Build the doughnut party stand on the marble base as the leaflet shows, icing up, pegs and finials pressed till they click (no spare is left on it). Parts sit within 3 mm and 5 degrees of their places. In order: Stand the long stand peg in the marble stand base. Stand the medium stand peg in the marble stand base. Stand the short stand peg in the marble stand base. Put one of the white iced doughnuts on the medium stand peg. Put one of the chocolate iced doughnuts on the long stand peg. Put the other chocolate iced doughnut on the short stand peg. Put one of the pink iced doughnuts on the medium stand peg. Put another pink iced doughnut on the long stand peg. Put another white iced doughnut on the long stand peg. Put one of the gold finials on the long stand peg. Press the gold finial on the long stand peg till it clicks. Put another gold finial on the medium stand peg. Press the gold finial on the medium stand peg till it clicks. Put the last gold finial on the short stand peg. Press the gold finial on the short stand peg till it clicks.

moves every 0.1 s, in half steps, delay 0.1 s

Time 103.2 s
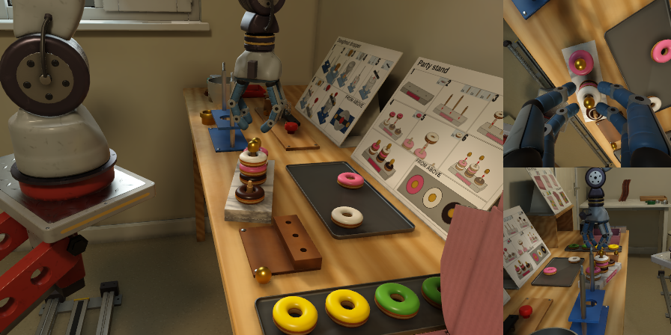C525 R503564445499600504594502465032t519476647i518524647m482523647r482478646e445430422

R503514426506564506500
R503516426506564506500
R503518426506564508500
R503518426506562510500
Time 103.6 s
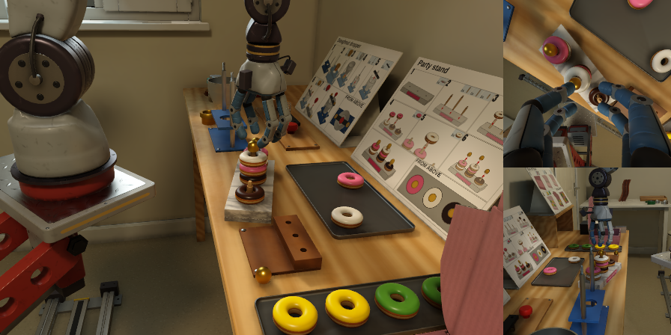C525 R504566432498600509573508432034t519475647i518525646m482524647r482476646e446430416

R503518426504562510500
R503516426504564510500
R505518426504564510500
R505518424504562512500
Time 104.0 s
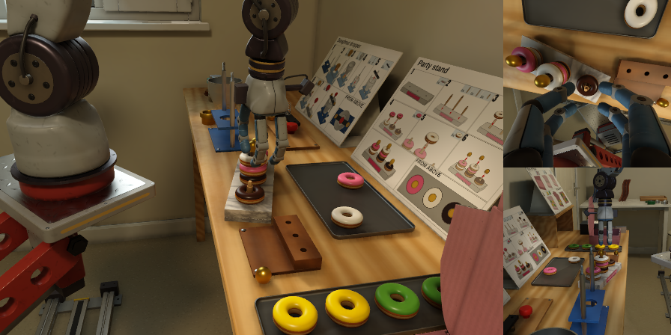C525 R505570415496599515529516406034t519475647i518525646m482524647r482475646e450432410

R503518426504562514500
R503518426504562514500
R503518426504562514500
R503518426504562516500
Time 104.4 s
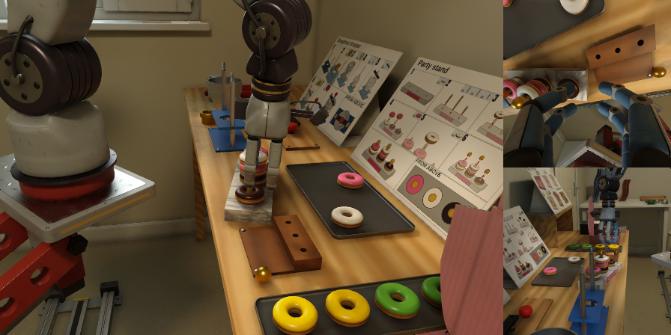C525 R505573400495598521484520403034t519475647i518525646m482524647r482475646e456434401

R503518426504562516500
R503518426504562518500
R503518426504562518500
R503520428504560520500
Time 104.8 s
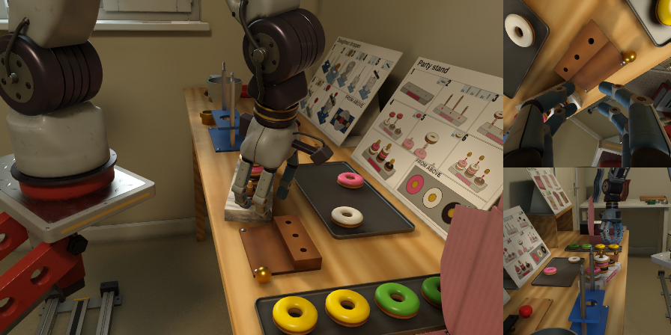C525 R506577385494596527442518421034t519475647i518525646m482524647r482475646e461438391

R503520428504560520500
R503524436502560522500
R503526448502560522500
R500528468502560522500
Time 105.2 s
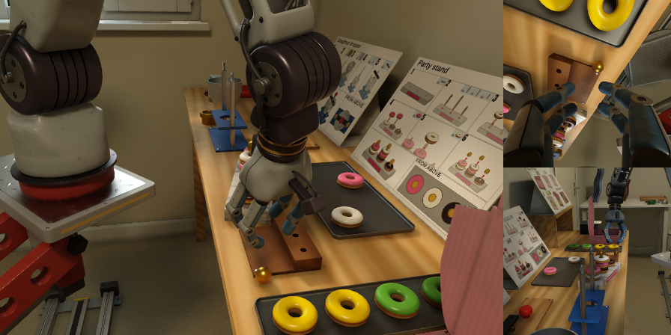C525 R506581371493594532412509454034t519475647i518525646m482524647r482475646e466444380

R498524484502556522500
R500516494502536514500
hold
hold
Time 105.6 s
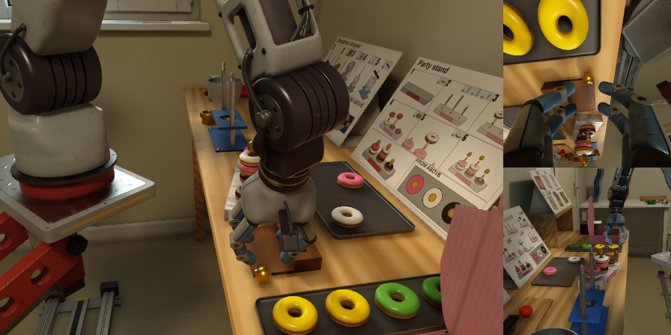C525 R506586367492593536401496488034t519475647i518525646m482524647r482475646e469448374

hold
R496518506500500500500
R494536512
R494544516
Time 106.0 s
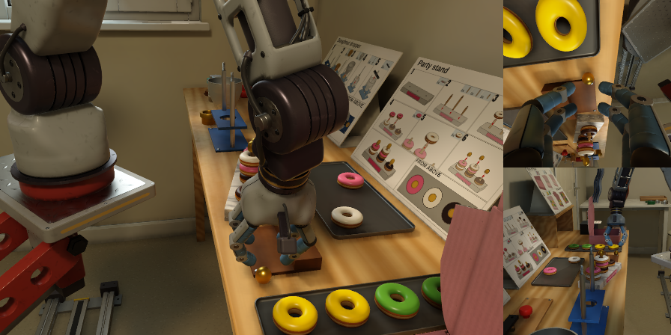C525 R506587367493593536401497489034t519475647i518525646m482524647r482475646e470449374

R498538514502500500500t500502500i500499500m500498500r500501500
R500528512t500506500i500496500m500494500r500504500
R498518508
R498508504t500506500i500496500m500494500r500504500
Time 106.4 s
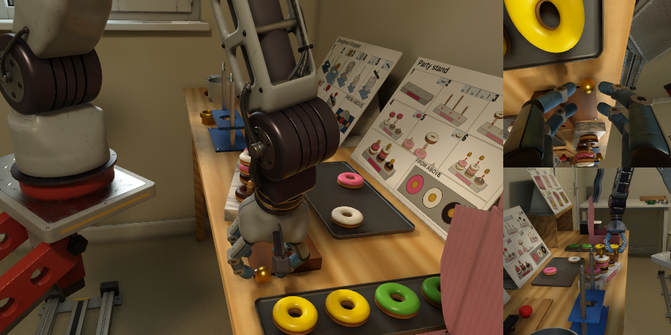C525 R505595370492592538401496489031t519477647i518524646m482523647r482476646e474453371

R500504502t500504500i500496500m500496500r500504500
Ri500496501r500504501
Ri500496500r500504500
Rt500509496i500489496m500488495r500511496
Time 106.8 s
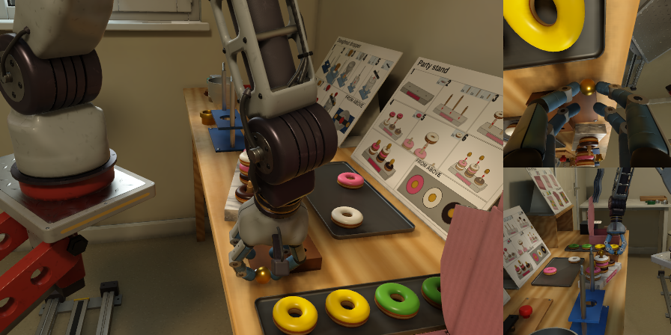C525 R505596370493592537401496489021t519483647i518520647m482517647r482481647e475453371

Rt500517492i500478490m500477489r500520490
Rt500515494i500482492m500482492r500515493
R500494500t500511496i500485494m500493497r500505498
R500486500t500509497i500487495m500498500r500502500
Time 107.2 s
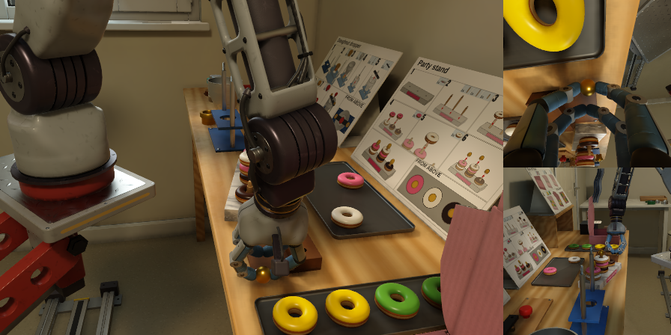C525 R505596370493592537401496489017t519485646i518518646m482504642r482493642e475453371

R500482500t500508497i500488496m500499500r500501500
R500482500t500507497i500490496m500500501r500499500
R498480502t500506498i500492497m500502501r500498501
R498478506500496498500t500505498i500494498m500503501r500496501
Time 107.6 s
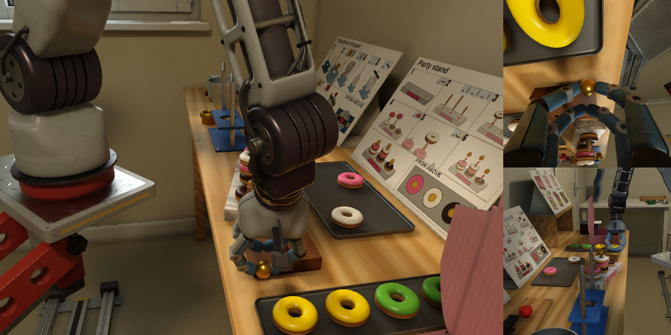C525 R505593370493592537401496489018t519484646i518519646m482505643r482491643e473451373

R498476514498476490500i500494498m500503501
R498478522496454482500t500504499i500494498m500503501r500497501
R498480530496442478500t500506498i500491497m500499500r500501500
R496482534496440476500t500508497i500488496m500496498r500504498
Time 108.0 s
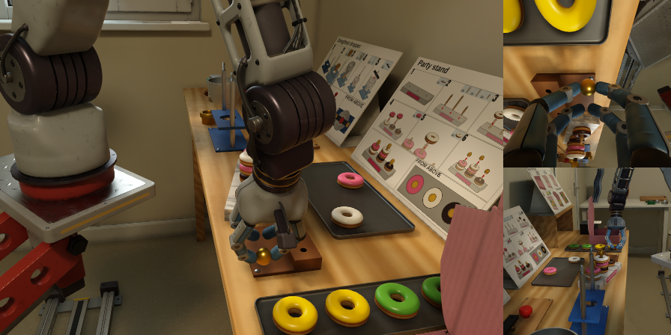C525 R505589373493593535404503474019t519484646i518519646m482508644r482488644e470447377

R496482536496440478500r500505498
R494482538496440478500t500509497m500496499r500504499
R496484538496438480500t500508498i500489497m500499500r500501500
R496486538496438480500
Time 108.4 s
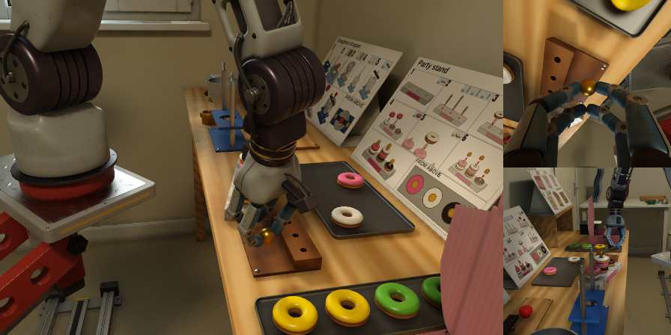C525 R504585380494595530425515436018t519485646i518519646m482505643r482491643e466443384

R496488540494438482500t500506498i500491498m500501501r500499501
R494484538494440482500t500504498i500493498m500503501r500497501
R494486538496440484500t500503499i500495499m500505502r500495502
R496486538496438484500t500502499i500496499m500505502r500495502
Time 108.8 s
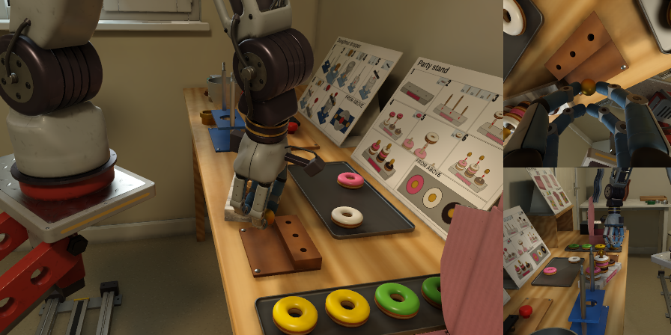C525 R503582388495597523462520410019t519485647i518520647m482506644r482490644e463439392

R496486540494438484500m500504502r500495502
R496484540494438486500i500497499m500503501
R496486538494438488500t500502499
R496486538494436488500m500502500r500498500
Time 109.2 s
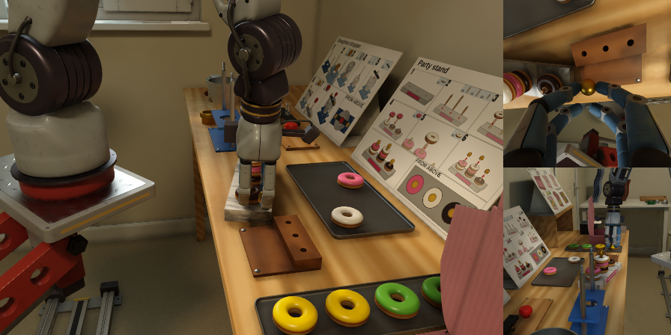C525 R502579396497598518506518402020t519484647i518520647m482511646r482485646e458435399

R494486540494436488500m500501500r500499500
R494486540494436490500t500504499i500493498m500497499r500503499
R496488536494438492500t500507498i500489497m500493498r500507498
R496488534494438492500t500508497i500488496m500492497r500509497
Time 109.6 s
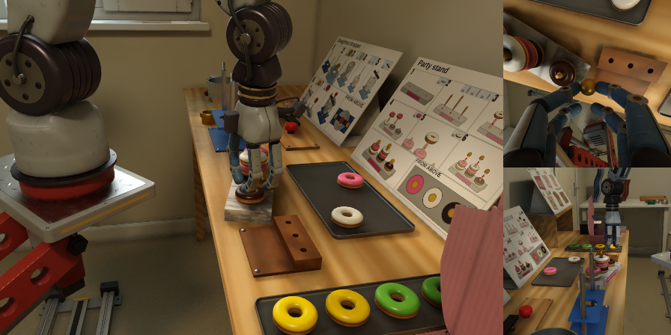C525 R501576403498599512550512414020t519484647i518520647m482512646r482484646e454433405

R496490532494436492500i500490497m500495498r500505498
R496492530494436492500t500506498i500492497m500501500r500499500
R498494526494436494500t500504499i500494498m500504501r500496501
R498496522492438496500t500503500i500495499m500505502r500495502
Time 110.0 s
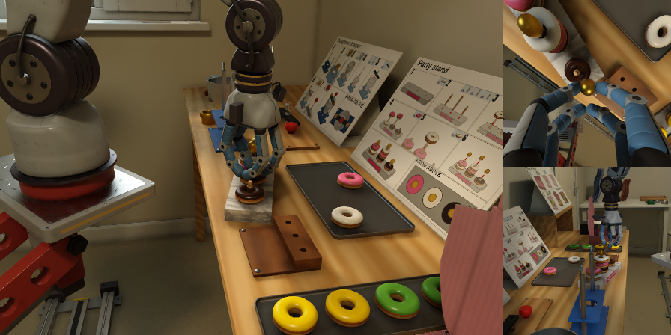C525 R500574410499600507583504445018t519485646i518519646m482506643r482490644e450431409

R498498516492438498500t500503499i500496499m500504502r500496502
R498502512492440498500t500503499i500497499m500504501r500496501
R498502508496460498500t500502499i500497499m500503501
Ri500498499
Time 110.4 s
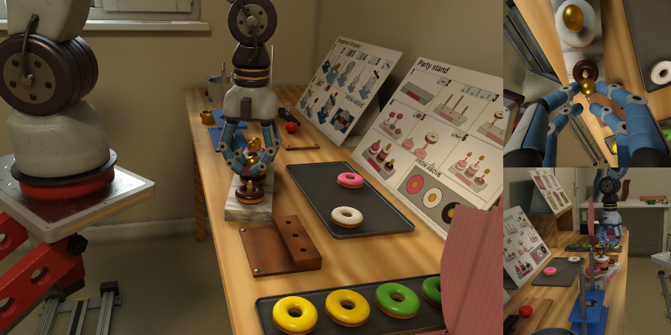C525 R500574413500600501599500486020t519484647i518520647m482511645r482485646e449431412

hold
Rt500503499i500496499
R500502500t500504498i500493498m500497499r500503499
R500514504t500505498i500492498m500496498r500504499
